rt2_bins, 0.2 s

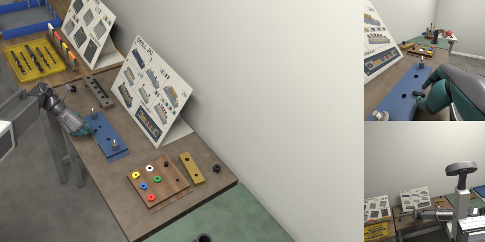R 505 428 48, 54 8 -84, 16 -99 0, 7, tips 16 29 122, 15 66 123, 6 37 87, -9 32 78, -18 32 70. Base. Camera 361 -523 1093, 36 59 -72, 89 -44 9

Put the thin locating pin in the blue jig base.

0 127 127 124 130 129 131 237 128 128 128 128 128 128 128 128 128 128 128 128 128 128 128 128 128 128
